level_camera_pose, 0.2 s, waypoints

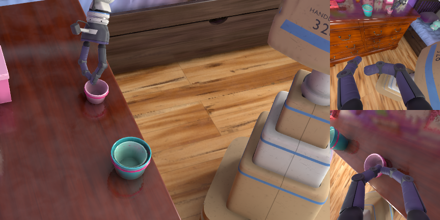R -106 977 1013, -7 76 -65, -73 40 55, 0, tips 0 -15 148, 0 -3 138. L 593 792 875, -79 60 13, -1 -22 97, 20, tips 0 -28 105, 0 -65 147. Camera 1023, 7 73 68, 99 -10 0
R474744503493576435427540555000t500500500i500500500 L648698469421560513499478597020t500500500i500500500

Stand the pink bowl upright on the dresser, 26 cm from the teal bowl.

Rt500511496i500493495 L648698469421560513499478597021t500500498
